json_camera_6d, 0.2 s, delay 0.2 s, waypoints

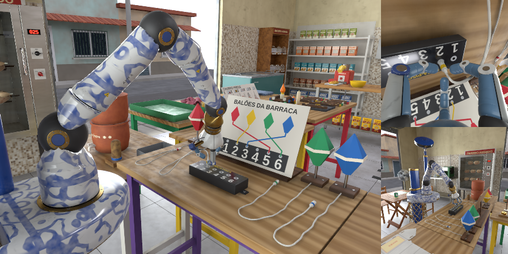R 69 126 1043, -6 78 63, -16 -63 76, 25, tips 0 -22 133, 17 10 132, -17 10 132. Base. Camera 1278, 1 -96 -27
{"arm": {"position": [0.069, 0.126, 1.043], "rotation": [-0.986, 0.053, -0.160, -0.158, -0.628, 0.762], "gripper": 0.025, "thumb": [0.000, -0.022, 0.133], "index": [0.017, 0.010, 0.132], "middle": [-0.017, 0.010, 0.132]}, "base": [0.000, 0.000, 0.000]}

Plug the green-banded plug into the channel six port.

{"arm": {"position": [0.072, 0.097, 1.015], "rotation": [-0.984, 0.054, -0.170, -0.167, -0.618, 0.769], "gripper": 0.034, "thumb": [0.000, -0.024, 0.133], "index": [0.021, 0.012, 0.133], "middle": [-0.022, 0.012, 0.133]}, "base": [0.000, 0.000, 0.000]}
